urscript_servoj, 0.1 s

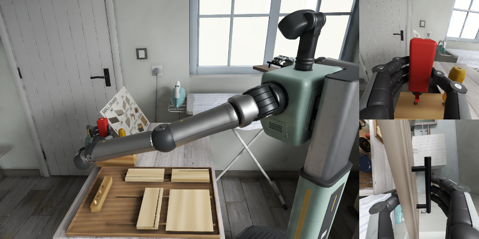R joints 95 115 -93 119 -9 71 84, 375 -345 394, 27 96 -2, 1 2 100, 47, tips 0 -34 145, 23 31 146, 0 31 146, -23 31 146. L joints 51 63 -54 29 -24 78 141, 645 611 183, 77 -64 0, -64 -77 1, 35, tips 0 28 144, 23 -25 146, 0 -25 146, -23 -25 146. Torso joints 692. Base. Camera -403 938 725, 73 -54 -42, -61 -80 -2
servoj([1.6663, 2.0118, -1.6234, 2.0770, -0.1587, 1.2337, 1.4612]) # right
rq_move(160) # right
set_thumb([0.000, -0.034, 0.145]) # right
set_index([0.023, 0.031, 0.146]) # right
set_middle([0.000, 0.031, 0.146]) # right
set_ring([-0.023, 0.031, 0.146]) # right
servoj([0.8878, 1.1002, -0.9447, 0.5033, -0.4272, 1.3587, 2.4585]) # left
rq_move(183) # left
set_thumb([0.000, 0.028, 0.144]) # left
set_index([0.023, -0.025, 0.146]) # left
set_middle([0.000, -0.025, 0.146]) # left
set_ring([-0.023, -0.025, 0.146]) # left
set_torso([0.692])
set_base([0.000, 0.000, 0.0000])

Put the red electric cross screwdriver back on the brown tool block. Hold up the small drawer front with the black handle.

servoj([1.6674, 2.0136, -1.6234, 2.0780, -0.1575, 1.2348, 1.4625]) # right
rq_move(189) # right
set_thumb([0.000, 0.003, 0.130]) # right
set_index([0.023, 0.010, 0.141]) # right
set_middle([0.000, 0.009, 0.140]) # right
set_ring([-0.023, 0.011, 0.141]) # right
servoj([0.8952, 1.0610, -0.9817, 0.4320, -0.3823, 1.4005, 2.4726]) # left
rq_move(214) # left
set_thumb([0.000, -0.008, 0.128]) # left
set_index([0.023, -0.004, 0.140]) # left
set_middle([0.000, -0.005, 0.140]) # left
set_ring([-0.023, -0.004, 0.138]) # left
set_base([0.000, 0.000, -0.0003])
